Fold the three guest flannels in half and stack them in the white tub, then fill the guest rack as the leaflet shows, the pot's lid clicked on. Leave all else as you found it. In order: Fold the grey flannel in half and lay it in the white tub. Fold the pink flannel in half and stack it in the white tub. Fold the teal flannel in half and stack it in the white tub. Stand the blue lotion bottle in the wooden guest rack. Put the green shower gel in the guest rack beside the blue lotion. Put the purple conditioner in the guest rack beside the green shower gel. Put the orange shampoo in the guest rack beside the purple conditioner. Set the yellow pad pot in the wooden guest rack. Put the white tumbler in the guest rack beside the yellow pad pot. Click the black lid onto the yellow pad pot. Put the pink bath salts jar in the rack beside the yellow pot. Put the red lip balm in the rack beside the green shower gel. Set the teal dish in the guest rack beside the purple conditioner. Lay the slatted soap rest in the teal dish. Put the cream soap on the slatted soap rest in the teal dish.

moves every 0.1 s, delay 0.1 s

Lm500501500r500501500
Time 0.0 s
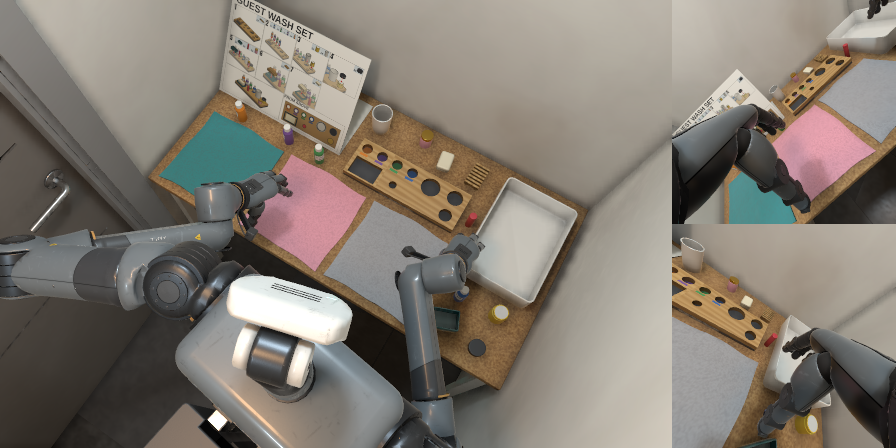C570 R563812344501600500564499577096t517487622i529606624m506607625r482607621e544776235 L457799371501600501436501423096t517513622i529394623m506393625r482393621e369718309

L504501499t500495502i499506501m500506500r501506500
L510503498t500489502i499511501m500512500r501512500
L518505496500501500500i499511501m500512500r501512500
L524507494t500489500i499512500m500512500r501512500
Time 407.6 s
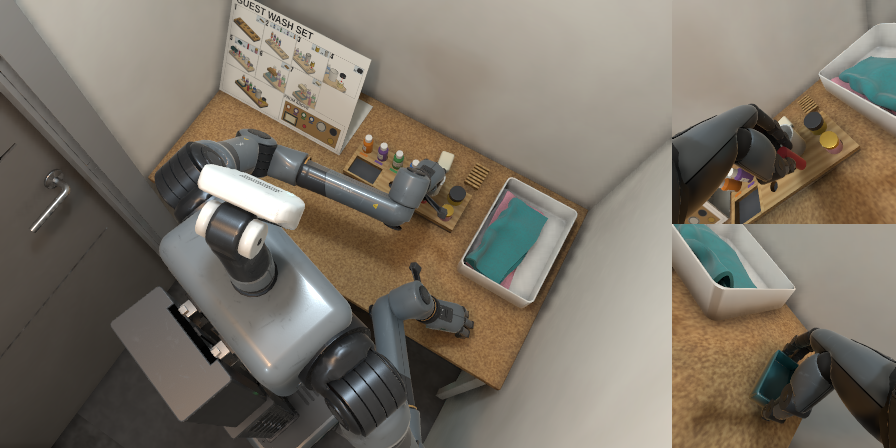C570 R564847316500600500599500484075t518501624i528593625m506594625r484588621e528778233 L551822394501600500446500416012t517468623i525440625m506440625r487446621e446771391

Rt500514500i499490500 L475505520
L476507520500498501500
L477509520500498501500e479495507
L482511517
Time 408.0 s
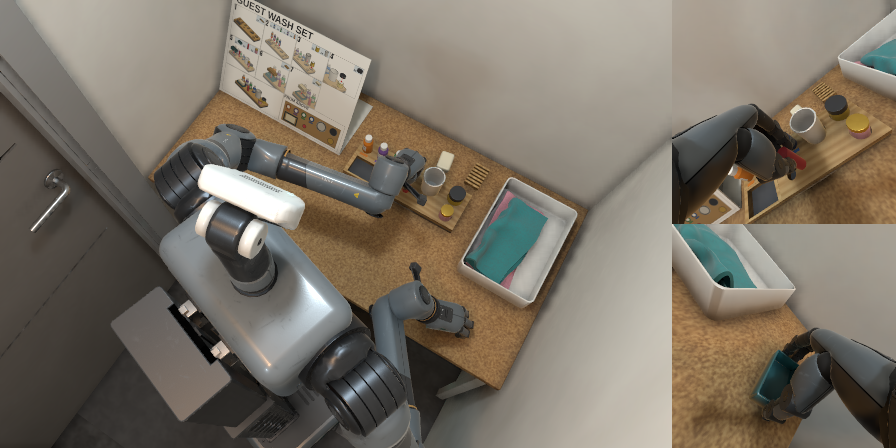C570 R564847316500600500599500484075t517501624i528593624m506593625r484588621e528778233 L540824403500600500448500415012t517468624i525440625m506440625r487446621e435770394

L487513513
L492511509
L495508505
L498504503
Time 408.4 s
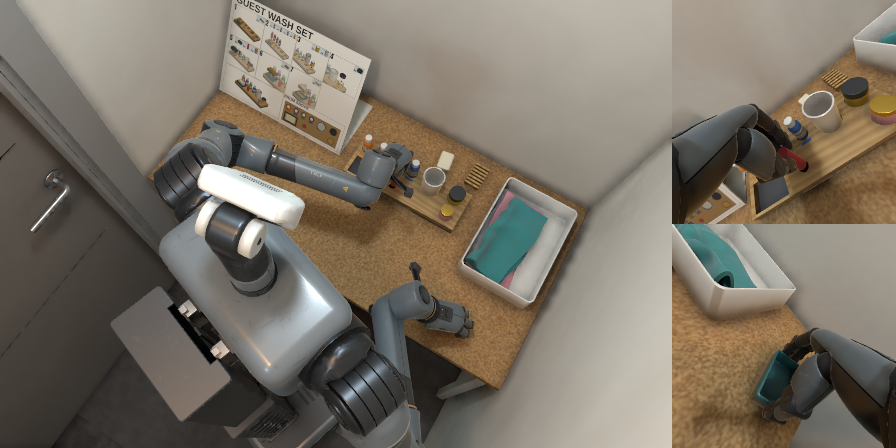C570 R564847316500600500599500484075t517501624i528592624m506593625r484588621e528778233 L535829408500600500448500414012t517468624i525440625m506440625r487446621e432769394

hold
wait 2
L500500499
L500501499
L500503500
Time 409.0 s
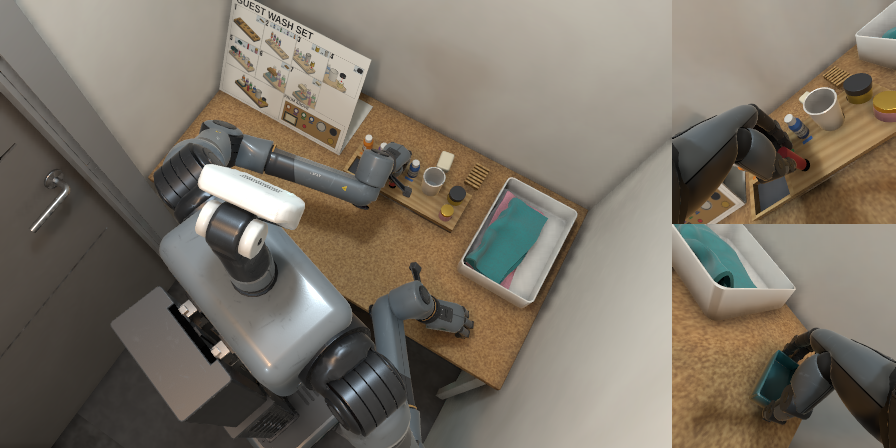C570 R564847316500600500599500484075t517501624i528592624m506593625r484588621e528778233 L535830409500600500448500414012t517468624i525440625m506440625r487446621e432769394

Rt502515501i499491501 L500504500
L500504499
L500504499
L500505500
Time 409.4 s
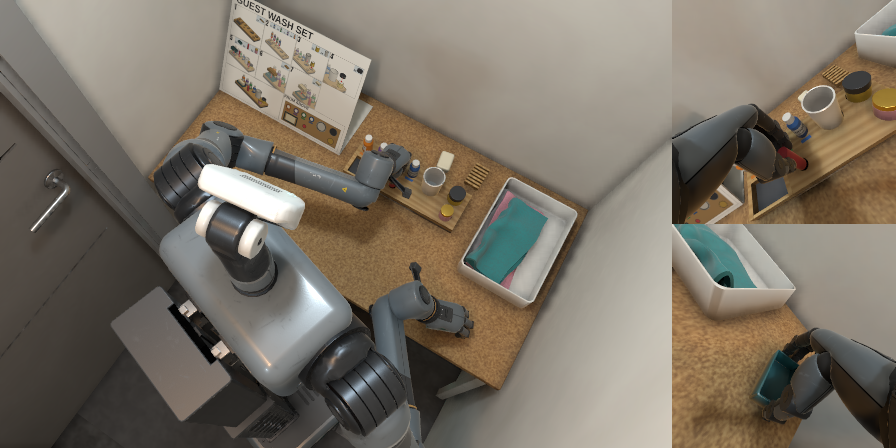C570 R564847316500600500599500484075t517501624i528593625m506593625r484588621e528778233 L535832409500600500448500414012t517468624i525440625m506440625r487446621e432770394

L500505500
L500505500
L500505500
L500505500
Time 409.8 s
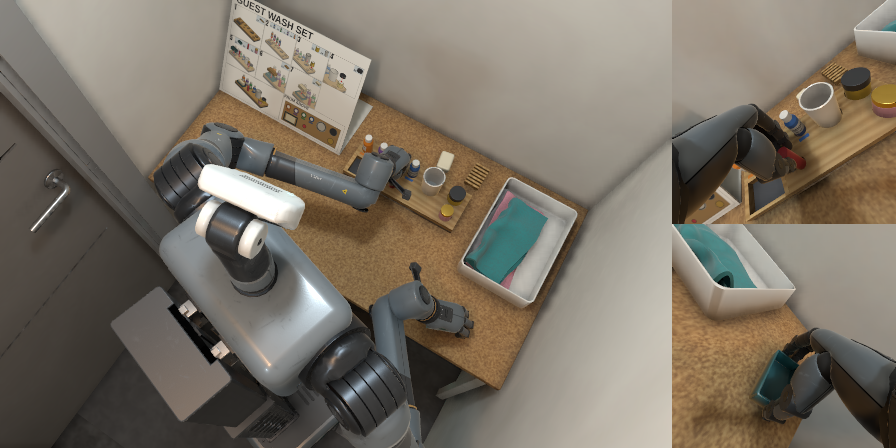C570 R564847316500600500599500484075t517501624i528593625m506593625r484588621e528778233 L535834409500600500448500414012t517468624i525440625m506440625r487446621e432770393

L500505500
L499505500
L500504500
L500503500
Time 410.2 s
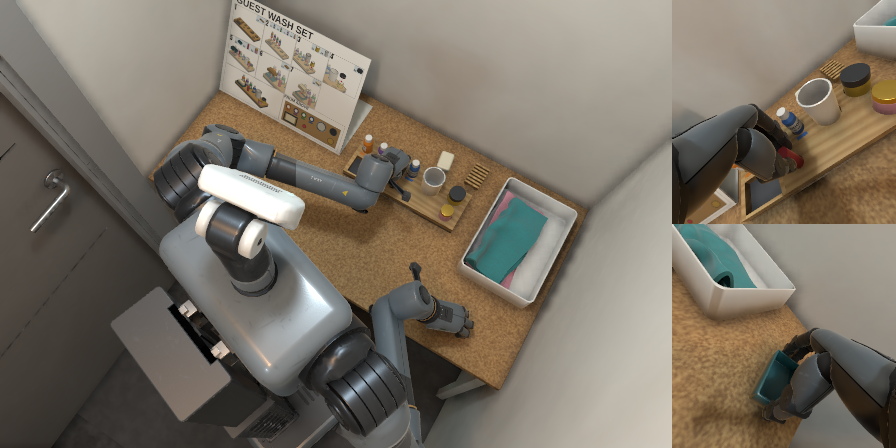C570 R564847316500600500599500484075t517501624i528593625m506593625r484588621e528778233 L535836409500600500448500414012t517468624i525440625m506440625r487446621e432771392

L500503500t502489497m500504498
L500500500t502487496
Lt502486495i499508497m500505498
hold
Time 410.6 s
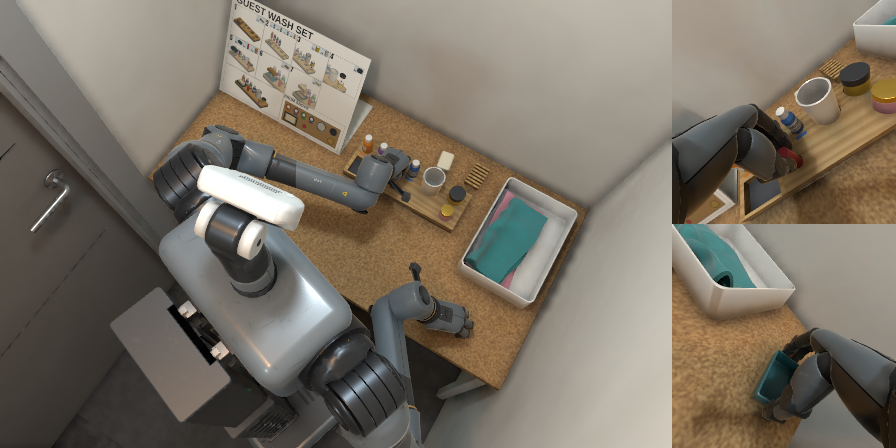C570 R564847316500600500599500484075t517501624i528593625m506593625r484588621e528778233 L535836409500600500448500414012t517468624i525440625m506440625r487446621e433771392

Lt502487496
hold
hold
hold
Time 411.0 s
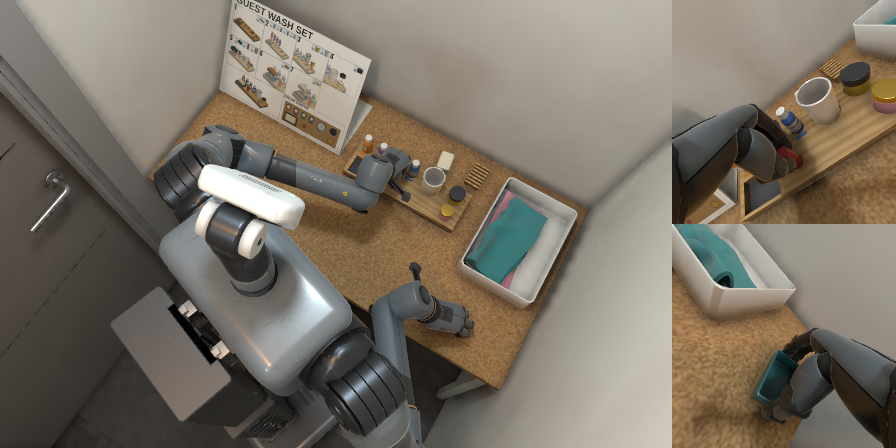C570 R564847316500600500599500484075t517501624i528593625m506593625r484588621e528778233 L535836409500600500448500414011t517468623i525440625m506440625r487446621e433771392

Lt501494499i500504499m500502499
Lt500501500i500499500m500499500
Lr500499500
Lt500501500i500498500m500498500r500498500
Lt500502500i500498500m500498500r500497500
Lt500503500i500497500m500496500r500496500
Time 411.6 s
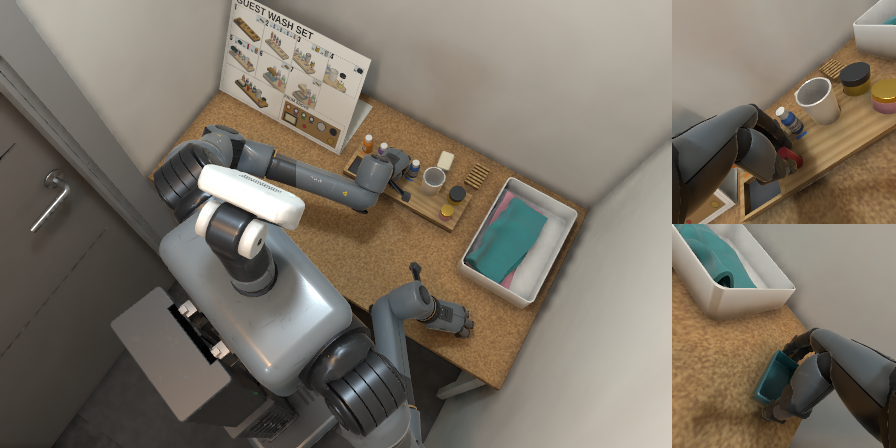C570 R564847316500600500599500484075t517501624i528593625m506593625r484588621e528778233 L535836409500600500448500414015t517470624i525438625m506438625r487445621e433771392

Lt500509500i501491500m500490500r499486500
Li501491500m500490500r499488500
hold
Lr499493500
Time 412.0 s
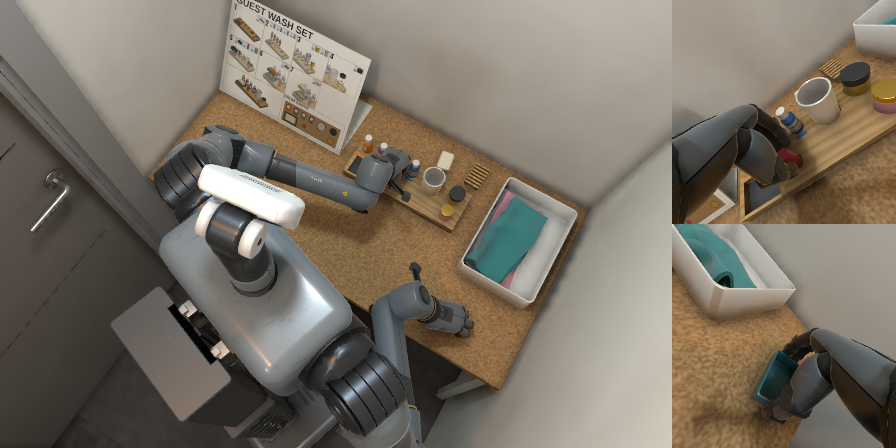C570 R564847316500600500599500484075t517501624i528593625m506593625r484588621e528778233 L535836409500600500448500414030t517477624i526431625m506430625r486434621e433771392

hold
hold
Lr500499500
hold
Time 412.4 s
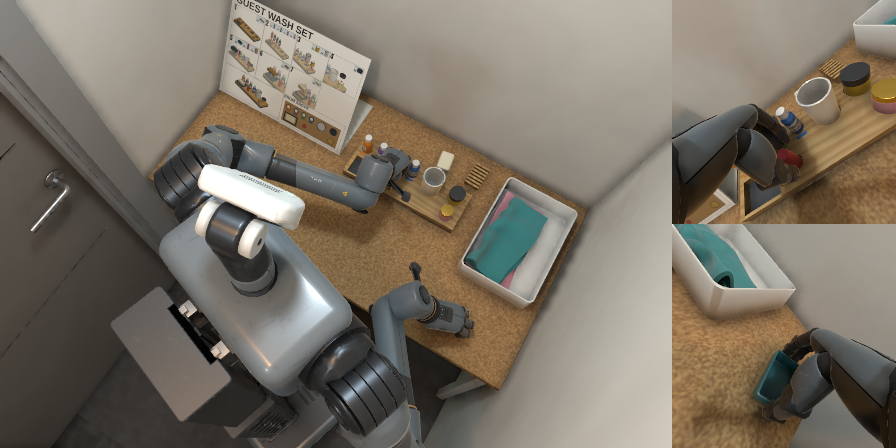C570 R564847316500600500599500484075t517501624i528593625m506593625r484588621e528778233 L535836409500600500448500414035t517480624i526428625m506427625r485427621e433771392

hold
R500499500
R500495500 L500496500
R500490500 L499492500
R500484501 L499487500
R500479501 L499483500
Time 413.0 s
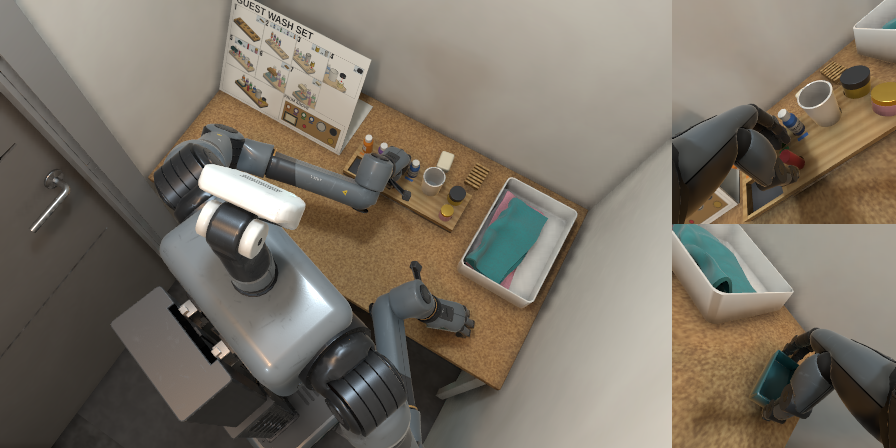C570 R564843316500600500599500484075t517501624i528593625m506593625r484588621e528778232 L535833409500600500448500414035t517480624i526428625m506427625r485427621e432770393

R499476501 L500480500
R499476503500499500500 L499480500500502500500
R498479506500498500500e506498501 L497484499500505500500
R497482508500496500500 L493488499500507500500
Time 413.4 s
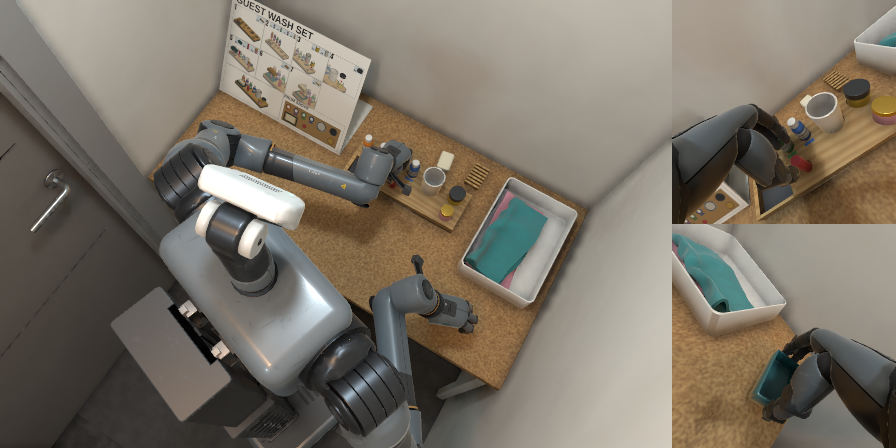C570 R563833318500600500599500486075t517501624i528593625m506593625r484588621e529777231 L534825408501600500445500416035t517480624i526428625m506427625r485427621e430768395

R495486510500495500500 L491493498500510500500
R494489512500494500500 L490496497500513500500
R493490513500494500500 L490497497499513500500
R493491512500494500500 L490497497499513500500
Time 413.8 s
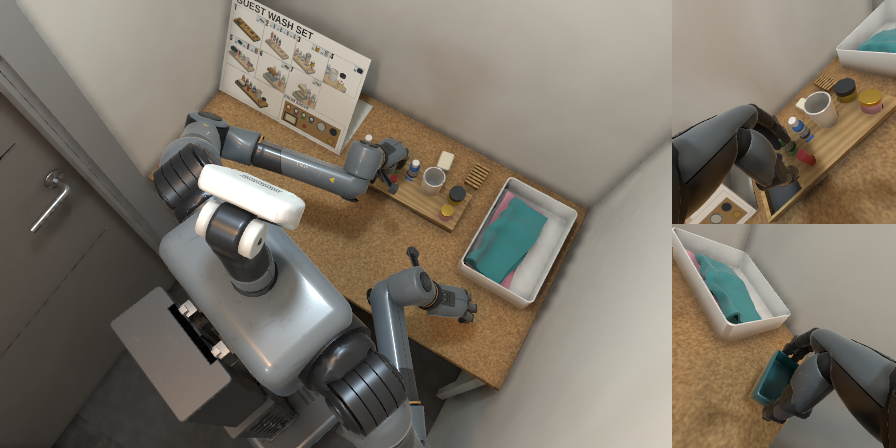C570 R561828322500600500600500493075t517501624i528593625m506593625r484588621e531777233 L531823407501600500433500425035t517480624i526428625m506427625r485427621e425766397

R494491512500493500500 L489498497500514500500e484485510
R494491512500493500500 L489498497500514500500
R495492510500494500500 L491497498500512500500
R496493509500496500500 L492498498499509500500
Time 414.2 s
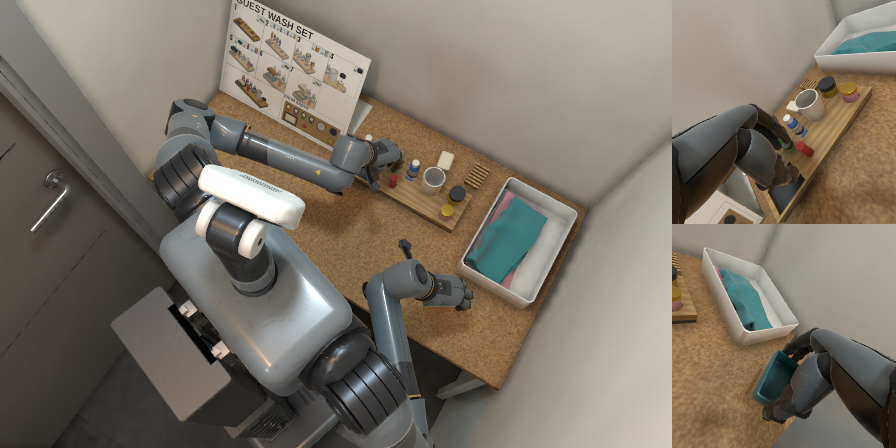C570 R558824328500600500600500504075t517502624i528593625m506593625r484588621e533778236 L526821406501600500418501442035t517480624i526428625m506427625r485427621e416758402

R497494507500497500500 L494499498499507500500
R497496505 L497499499500505500500
R498498502500499501500
hold
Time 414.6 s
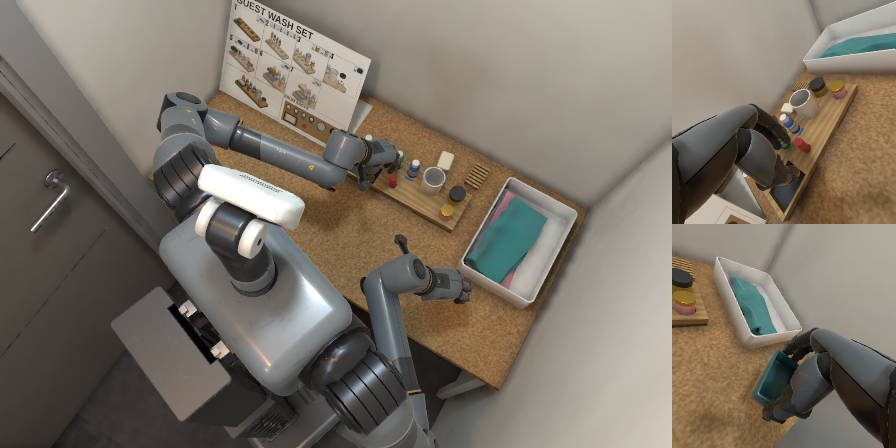C570 R557822330500600499600500507075t517502624i528593625m506593625r484588621e533778237 L524821406500600500414500449035t517480624i526428625m506427625r485427621e414756403

hold
hold
R500500500 B500500504
B500500515
B500500532
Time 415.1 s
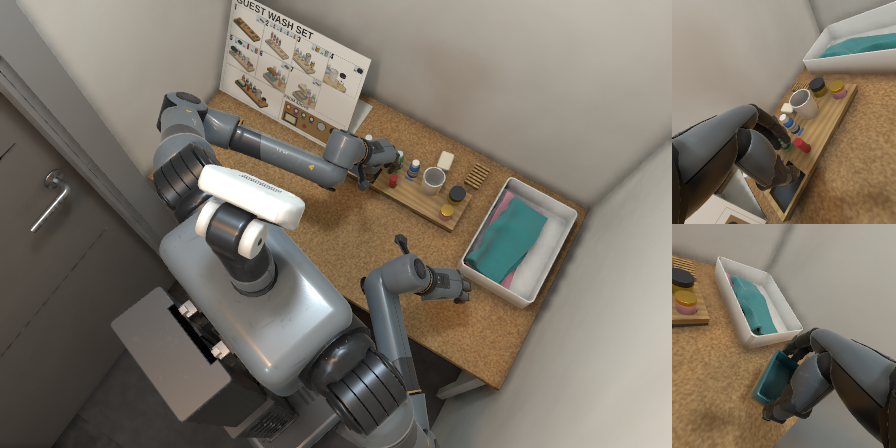C570 R557822330499600499600501507075t517502624i528593625m506593625r484588621e533778237 L524821406500600500414500448035t517480624i526428625m506427625r485427621e414756403

L498500501 B500500548
R499499502500499499500 L497500501 B500500559
B500500567
B500500570
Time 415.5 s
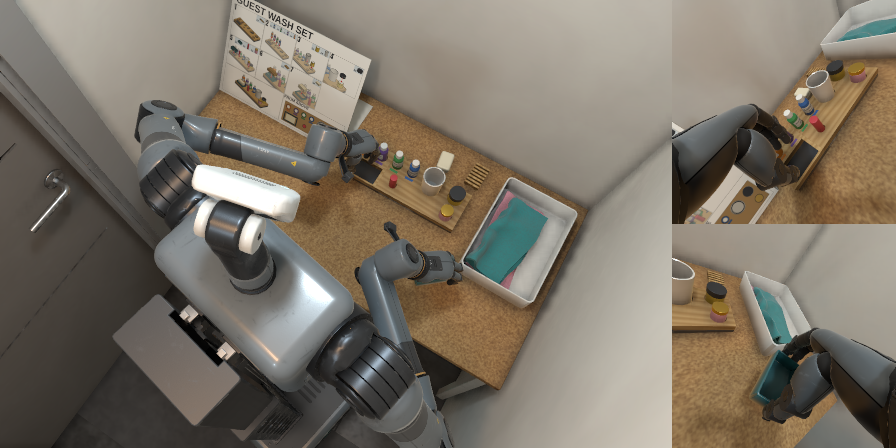C570 R550822345500600500597500523075t517502624i528593625m506593625r484588621e542778252 L506821415500600500423500436035t517480624i526428625m506427625r485427621e395756393

B500500570
B500500565
B500500556
B500500543
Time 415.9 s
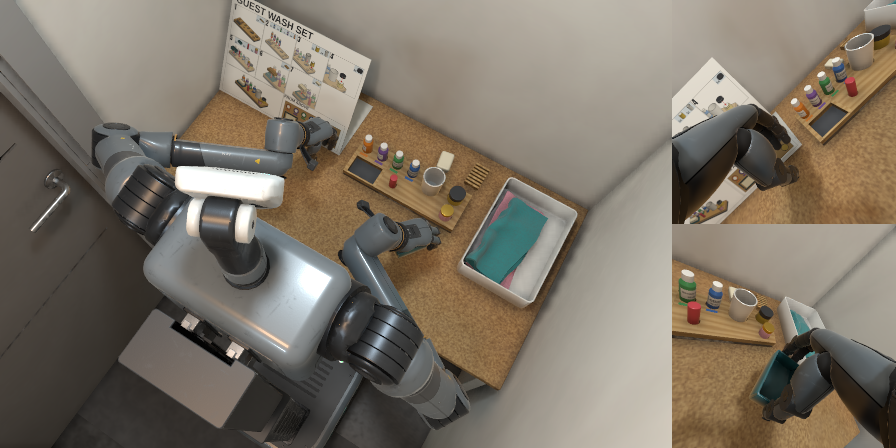C570 R538822363500600500591500542075t517502624i528593625m506593625r484588621e548778269 L480821422501600500438500422035t517480624i526428625m506427625r485427621e376756379

R500500499 B500500528
B500500512
L502500499
R502500499
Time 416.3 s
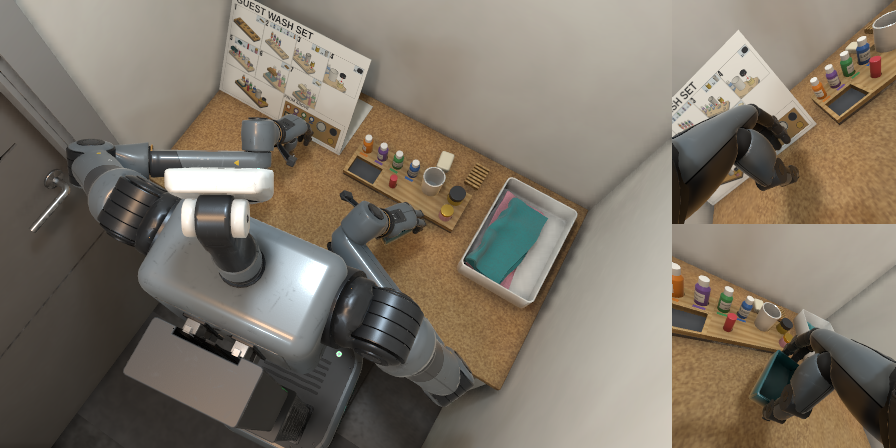C570 R532822368501600500587500549075t517502624i528593625m506593625r484588621e549778274 L470821423501600500444500417035t517480624i526428625m506427625r485427621e372756374

L501500500
hold
hold
R499500502500497500500
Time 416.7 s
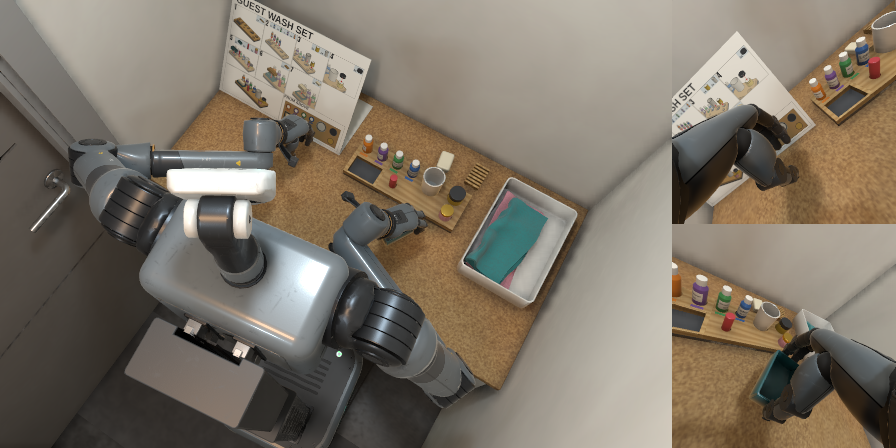C570 R533822368500600500587500549075t517502624i528593625m506593625r484588621e549778273 L471821423501600500443500418035t517480624i526428625m506427625r485427621e372756375

R498500504500494500500
R497499506500491500500
R496499509500489500500
R496500510500487500500
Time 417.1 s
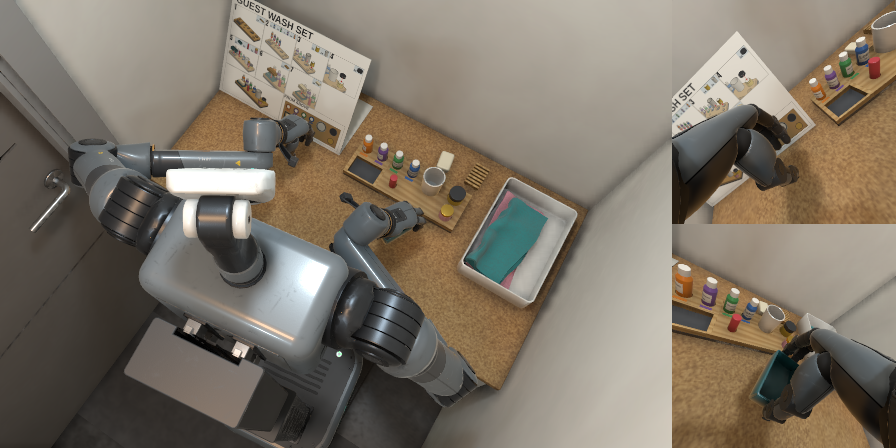C570 R532822370500600500582500557075t517502624i528593625m506593625r484588621e552777275 L471821423501600500443500418035t517480624i526428625m506427625r485427621e372756375

R495500511500485500500t501513500i499490501
R495499512500483501500
R495499512501483501500
R495500511501484500500e514491506
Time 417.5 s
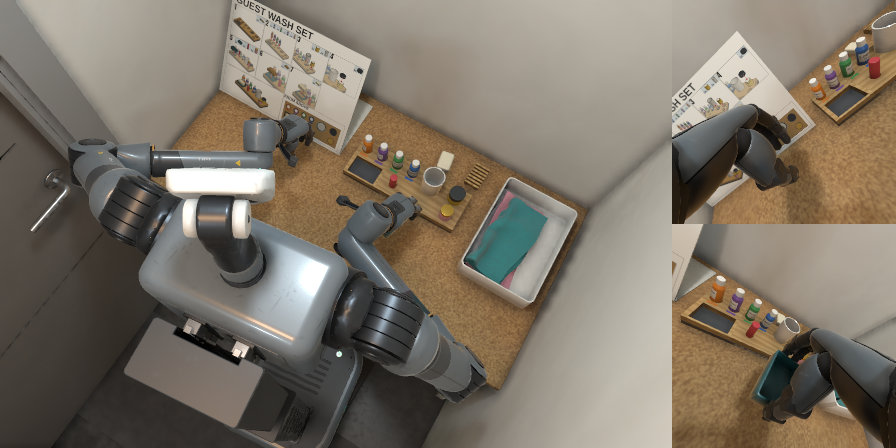C570 R529822375500600499566500575075t517501624i528593625m506593625r484588621e557774276 L471821423501600500443500418035t517480624i526428625m506427625r485427621e372756375

R494500511500484500500
R495500511500483500500
R495499512500483501500
R495499512500483501500
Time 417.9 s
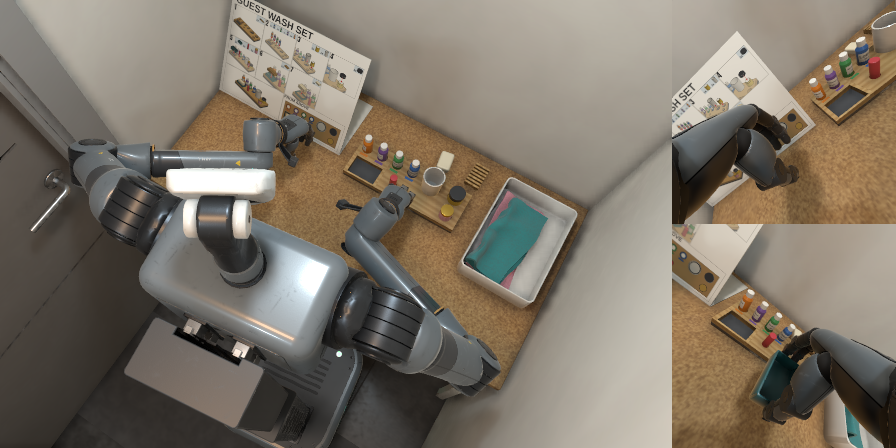C570 R527822380501600500546500589075t517501624i528593625m506593625r484588621e562771280 L471821423501600500443500418035t517480624i526428625m506427625r485427621e372756375

R495500511500483501500
R495500511500484500500
R494499511501484500500
R495499512501483501500
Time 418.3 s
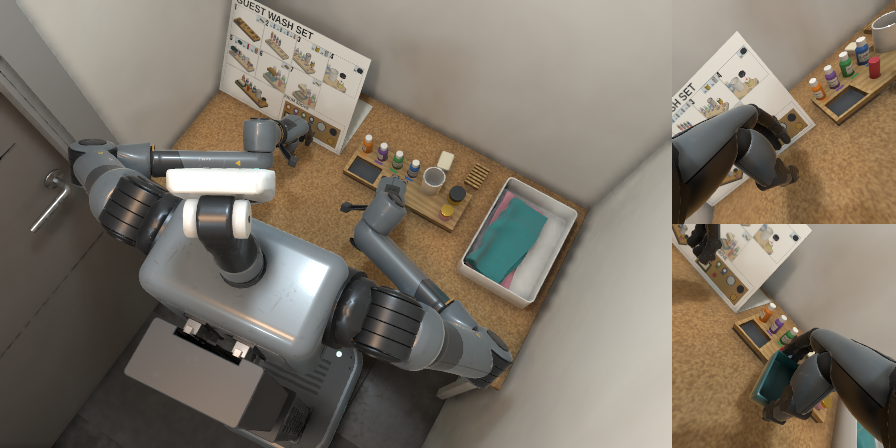C570 R525822385501600500522500598075t517501624i528593625m506593625r484588621e566767284 L471821423501600500443500418035t517480624i526428625m506427625r485427621e372756375

R495500512500483501500e513488514
R495500512500484500500e511488515
R495499511500484500500e509489515
R495499512500484501500e508489515
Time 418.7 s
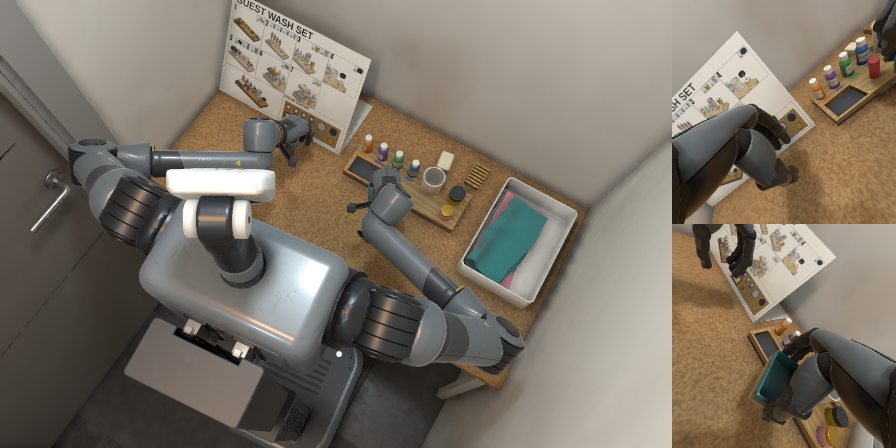C570 R523822390501600500497500600075t517501624i528593625m506593625r484588621e571762290 L471821423501600500443500417035t517480624i526428625m506427625r485427621e372756375

R495500512500485501500e508490517
R495500513500485500500e507489519
R495502514500484500500
R495501516500484501500
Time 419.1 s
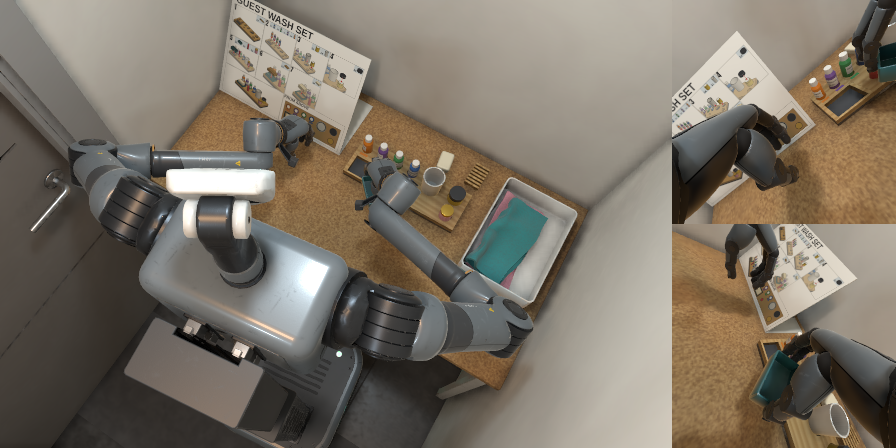C570 R521823395500600499476501597075t517501624i528593625m506593625r484588621e573759296 L471821423501600500443500418035t517480624i526428625m506427625r485427621e372756375

R495502516500484501500
R496502516500484500500
R497502516500484500500
R496502517500484500500
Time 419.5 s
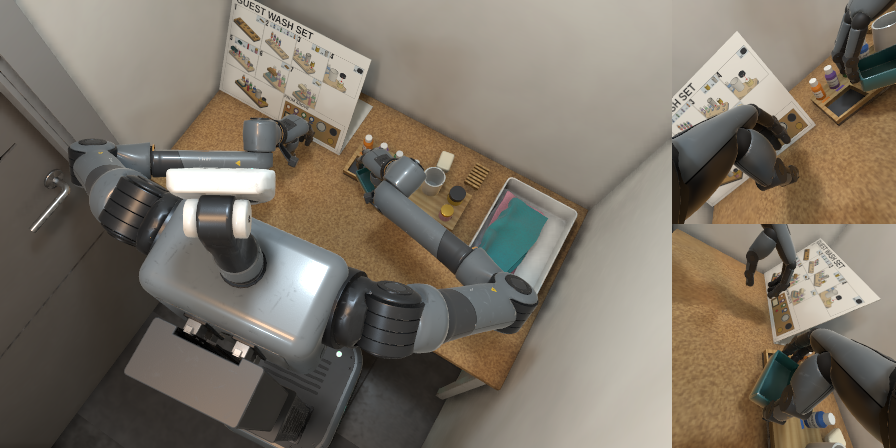C570 R519824402500600499453501588075t517501624i528593625m506593625r484588621e575754306 L471821423501600500443500417035t517480624i526428625m506427625r485427621e372756375

R496502517500484501500
R496502516500484501500
R497502516500484500500
R496504516500484500500
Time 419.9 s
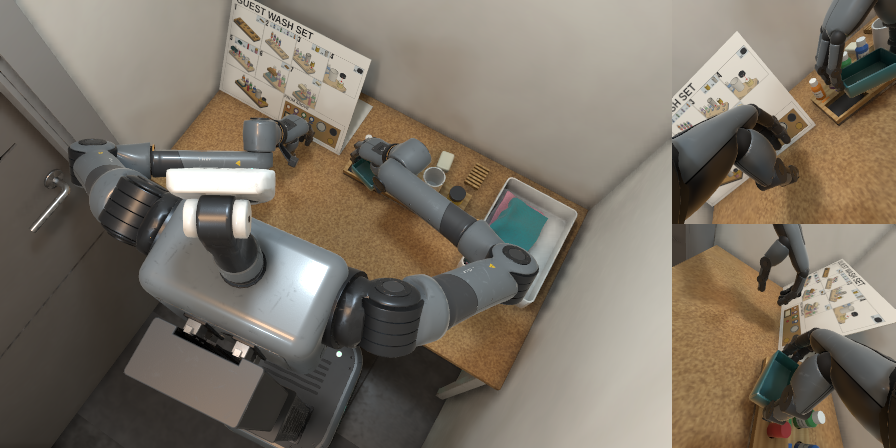C570 R517825409500600499433500574075t517501624i528593625m506593625r484588621e574747318 L471821423500600500443500417035t517480624i526428625m506427625r485427621e372756375

R497507515500486500500
R498512514500488500500
R499516512501490500500
R500518509501492500500
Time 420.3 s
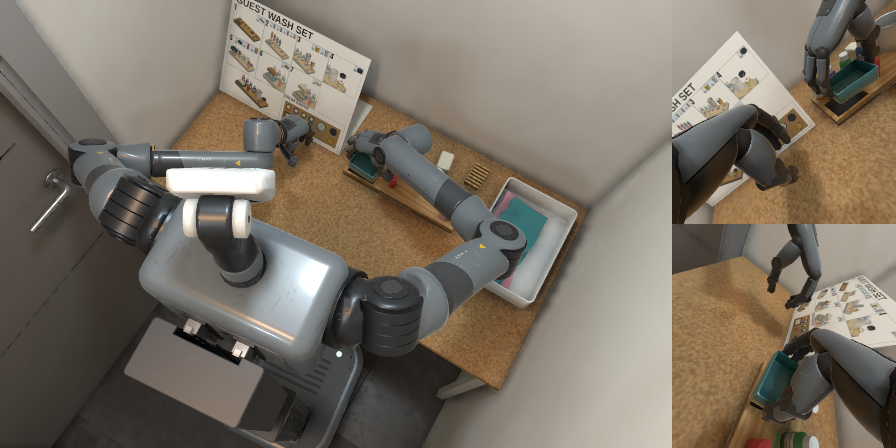C570 R516829417500600499418500557075t517501624i528593625m506593625r484588621e567747330 L471821423501600500443500417035t517480624i526428625m506427625r485427621e372756375

R501518507500495500500
R501515505500497500500
R500510503e492503506
R500505501500499500500e497499504
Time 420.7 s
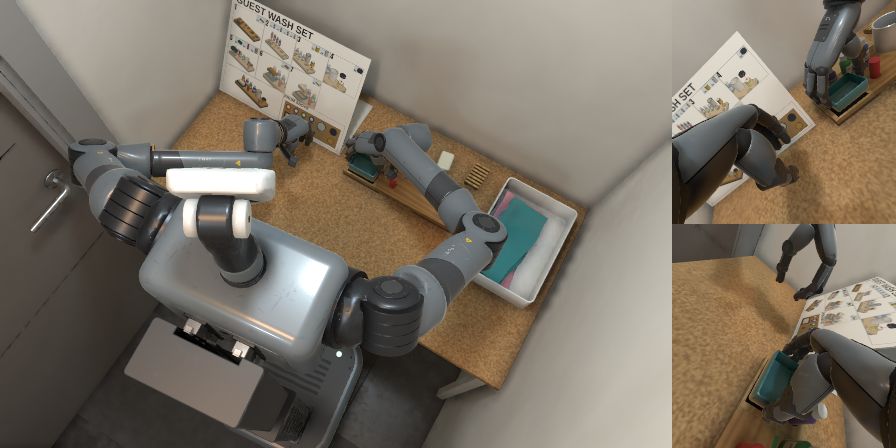C570 R516837420500600500414500551075t517501624i528593625m506593625r484588621e561750334 L471821423501600500443500418035t517480624i526428625m506427625r485427621e372756375

Re499499502
hold
hold
hold
R500500501500501500500
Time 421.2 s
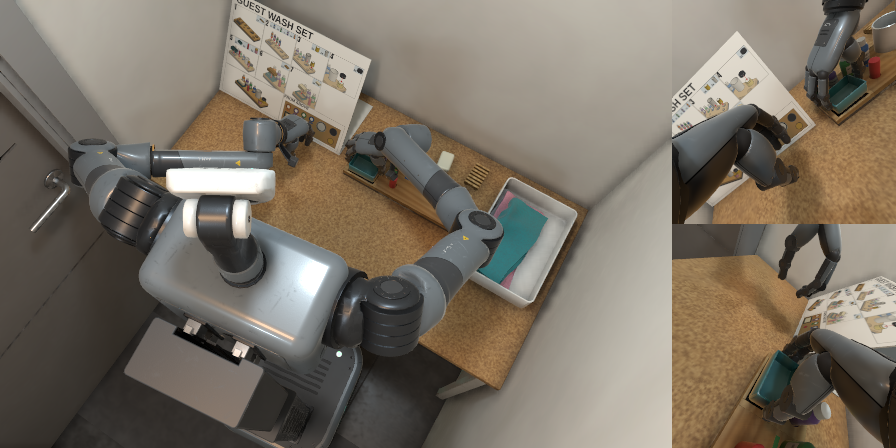C570 R516837420500600500414500550075t517501624i528593625m506593625r484588621e561749334 L471821423501600500443500418035t517480624i526428625m506427625r485427621e372756375

R500501501
R500502501500501500500
R500503501500502500500
R500504501
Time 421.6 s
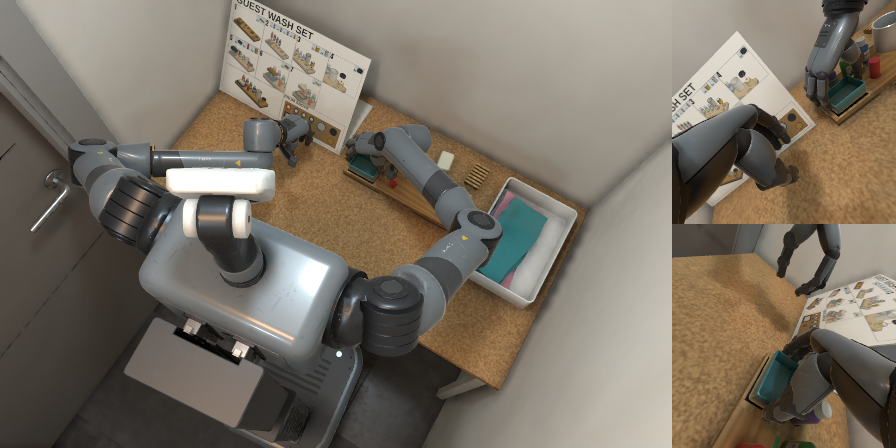C570 R516838420500600500415500552075t517501624i528593625m506593625r484588621e560750334 L471821423501600500443500418035t517480624i526428625m506427625r485427621e372756375

R500505500
R500505500
R500505500
R500504500
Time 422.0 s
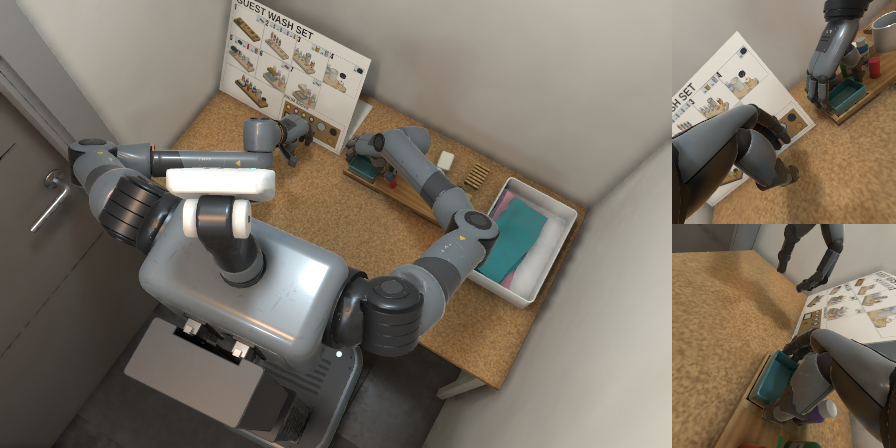C570 R516841420500600500415500552075t517501624i528593625m506593625r484588621e559751335 L471821423501600500443500418035t517480624i526428625m506427625r485427621e372756375

R500505499
R500505499
R500505500
R500504501
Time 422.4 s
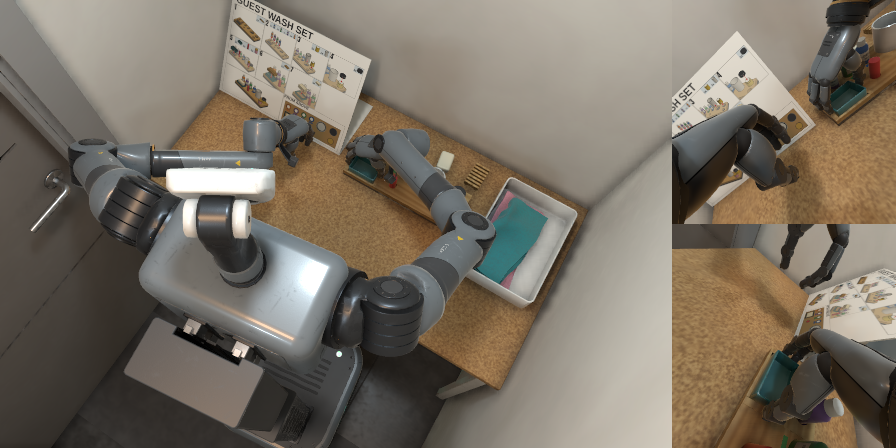C570 R516842420500600500415500553075t517501624i528592625m506593625r484588621e558752335 L471821423501600500443500418035t517480624i526428625m506427625r485427621e372756375

R500500500
hold
hold
hold
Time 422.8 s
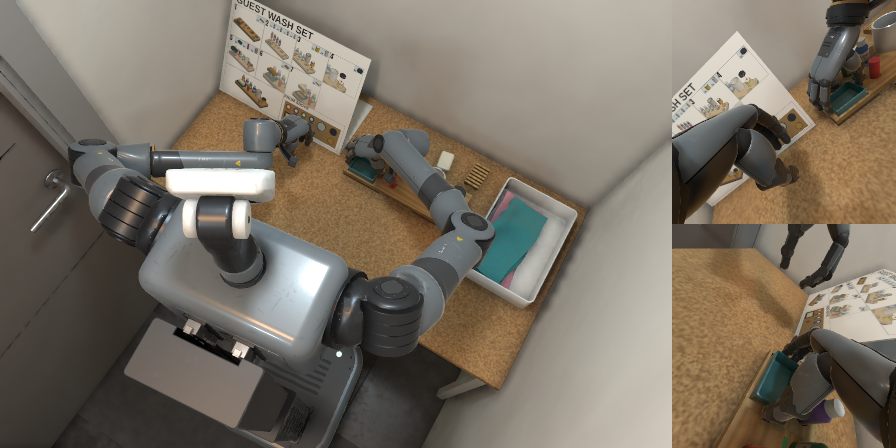C570 R516843420500600500415500552075t517501624i528592625m506593625r484588621e558752335 L471821423501600500443500418035t517480624i526428625m506427625r485427621e372756375

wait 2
Ri500492500m499497500
Rt500506500i500497500m500499500
Rt500499500i500501500m500501500
Rm500501500r500501500
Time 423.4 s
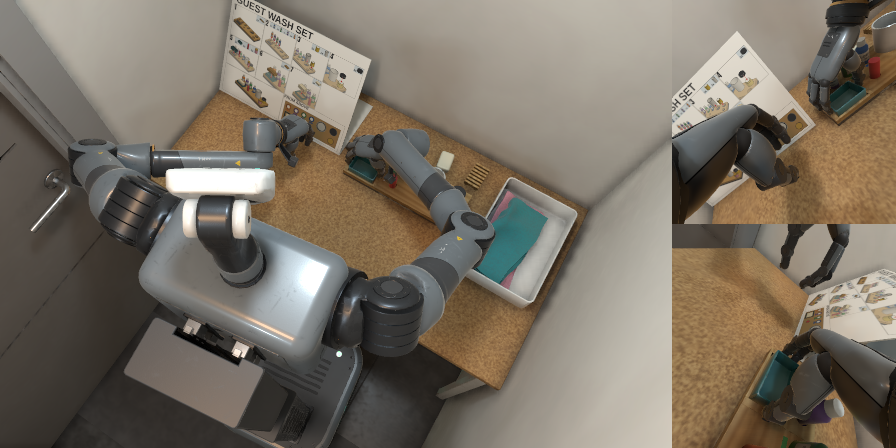C570 R516843420500600500415500552076t517500623i528593625m506593625r484588621e558752335 L471821423501600500443500418035t517480624i526428625m506427625r485427621e372756375

Rt500498500i500501500m500502500r500502500
Rt500498500i500502500m500503500r500503500
Rt500496500i500504500m500505500r500505500
Rt500494500i501506500m500508500r499512500
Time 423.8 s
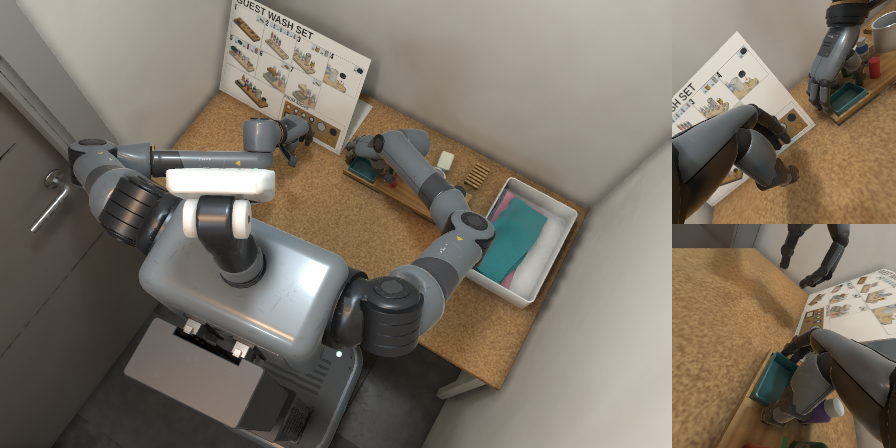C570 R516843420500600500415500553081t517497623i528595625m506595624r484590621e558752335 L471821423501600500443500418035t517480624i526428625m506427625r485427621e372756375

Rm500508500r499510500
Rt500498500m500505500
Rm500499500
Rm500498500
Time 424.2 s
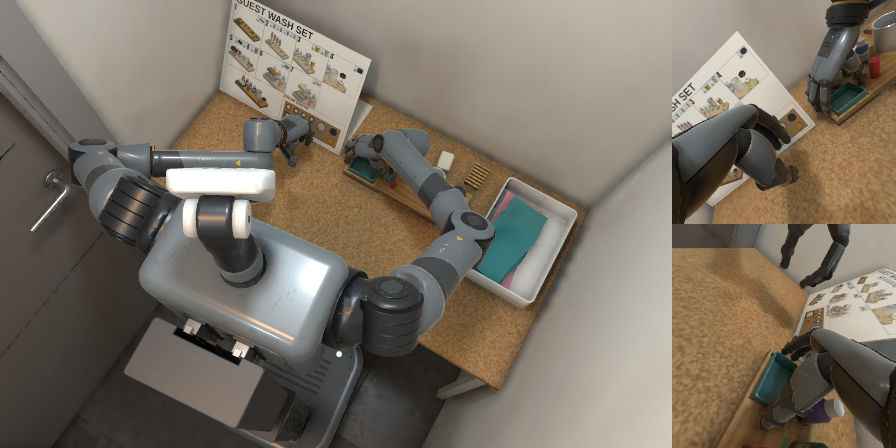C570 R516843420500600500415500553092t517493623i528600625m506602625r483601621e558752335 L471821423501600500443500418035t517480624i526428625m506427625r485427621e372756375

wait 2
R500494500
R500486499
R500478499
R500474499
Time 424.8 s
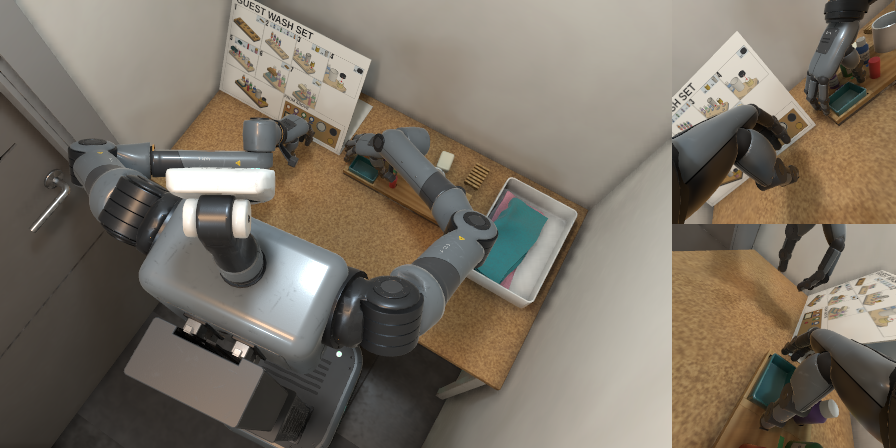C570 R516839420500600500415500552092t517493623i528600625m506602625r483601621e561750334 L471821423501600500443500418035t517480624i526428625m506427625r485427621e372756375

R501470499
R503469499500502500500
R507474498500505500500
R512480497500508500500e516486491
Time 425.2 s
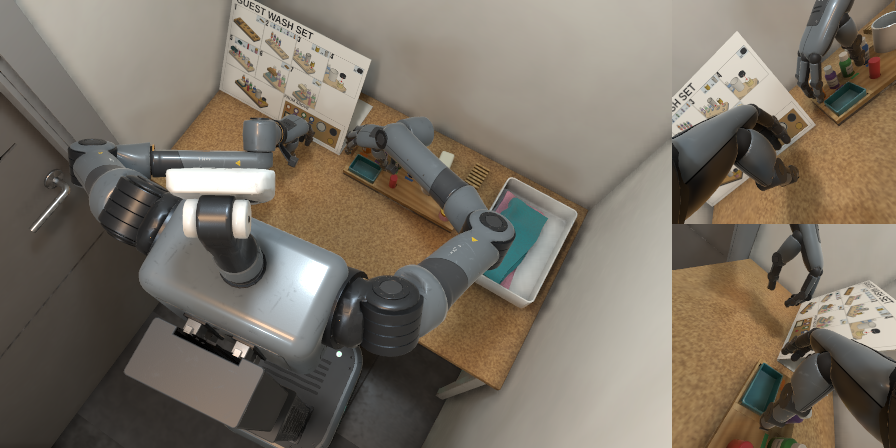C570 R516827420500600500416500554092t517493623i528600625m506602625r483601621e566745332 L471821423501600500443500418035t517480624i526428625m506427625r485427621e372756375

R519487498500511500500
R523493497500513500500
R525498496500515500500
R526499497500516500500
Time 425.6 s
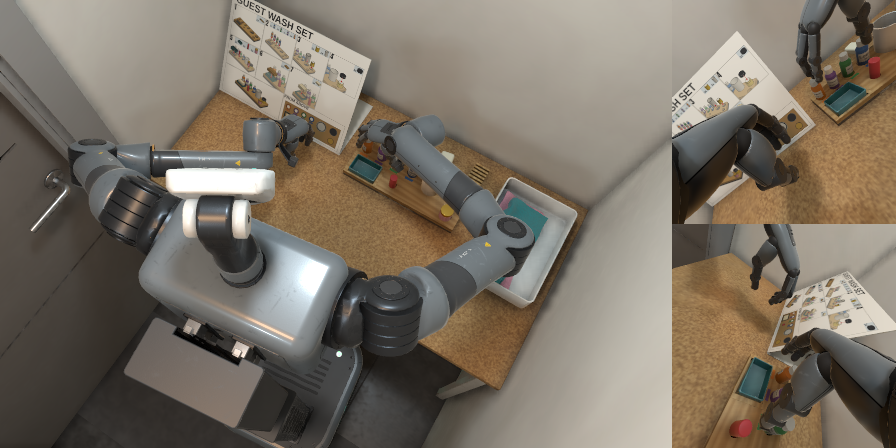C570 R524821419500600500425500566092t517493623i528600625m506602625r483601621e573741327 L471821423501600500443500418035t517480624i526428625m506427625r485427621e372756375

R527498497500516500500
R527498496500516500500
R527498497500516500500
R526499497500516500500
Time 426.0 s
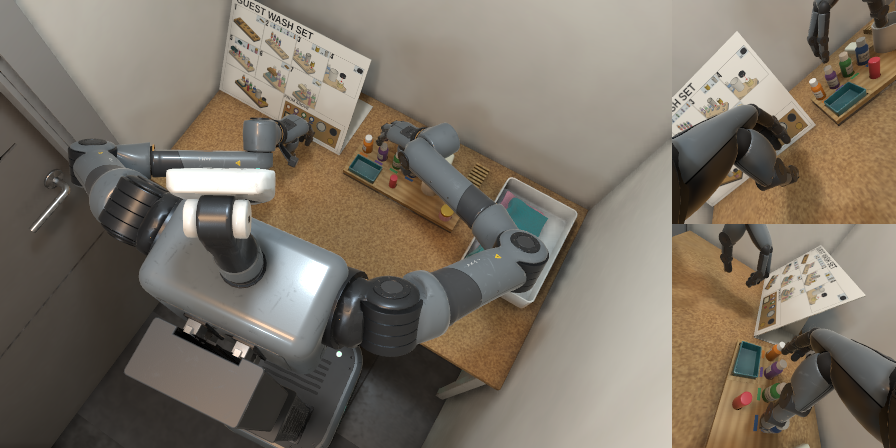C570 R536820417500600500443500582092t517493623i528600625m506602625r483601621e577740319 L471821423501600500443500418035t517480624i526428625m506427625r485427621e372756375

R527499497500516500500
R527499497500515500500
R527500498500515500500e504501488
R527500499500516499500
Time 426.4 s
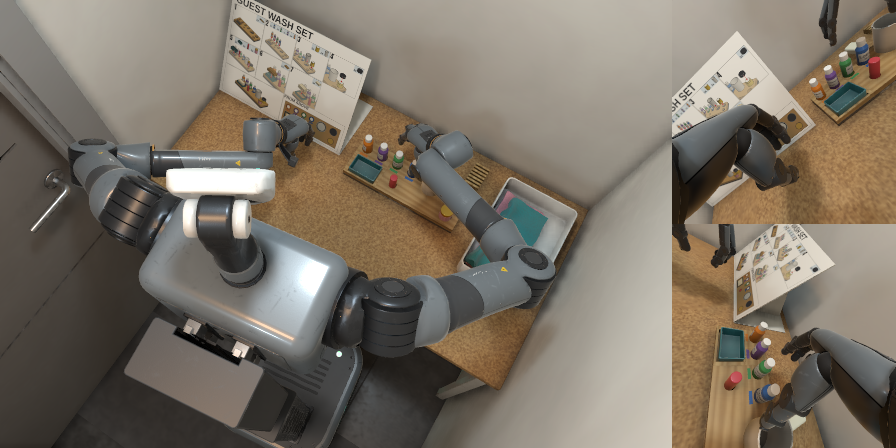C570 R549819416500600500467500594092t517493623i528600625m506602625r483601621e580741312 L471821423501600500443500418035t517480624i526428625m506427625r485427621e372756375

R527501499500516499500
R527502500500516500500
R528503501500516500500
R527502501500516499500
